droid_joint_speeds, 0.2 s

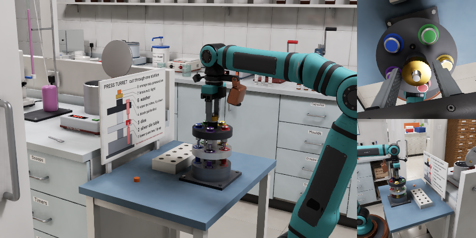R joints 3 -22 110 0 91 165, 433 -16 1043, 0 0 -100, 21 -98 0, 51. Camera -548 1196 1442, 67 -70 -26, -72 -69 1

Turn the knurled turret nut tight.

[-0.01, 0.00, 0.00, 0.00, 0.00, -0.64, 0.53]
